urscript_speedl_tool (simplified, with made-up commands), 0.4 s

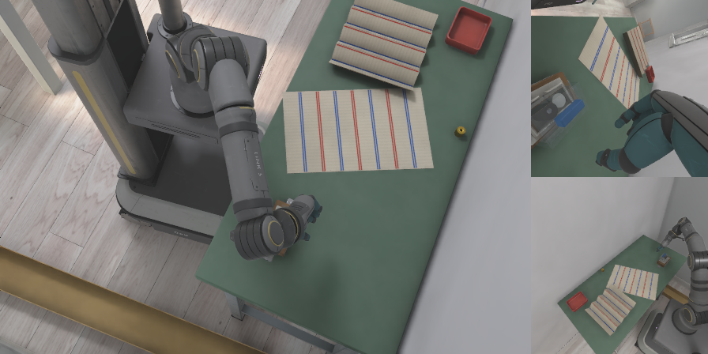R 99 1050 300, 36 92 -16, 41 0 91, 23, tips 13 15 105, 13 64 106, 5 37 63. Base. Camera 1150, 1 94 35, 100 -1 0

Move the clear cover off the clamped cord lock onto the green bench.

speedl(in_tool([0.057, -0.008, -0.025, -0.01, 0.11, -0.01]), a=5)
rq_move(149)
set_thumb([0.000, 0.000, 0.000])
set_index([0.000, 0.000, 0.000])
set_middle([0.000, 0.000, 0.000])
set_base([0.000, 0.000, 0.000])
